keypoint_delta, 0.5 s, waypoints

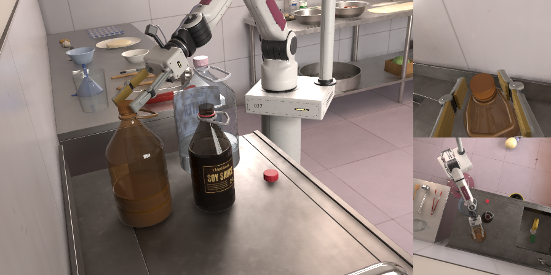R -221 349 952, -62 42 -66, -73 0 69, 60. Camera 674, -4 44 90, 100 8 0

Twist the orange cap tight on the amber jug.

R436499531644502487602502397
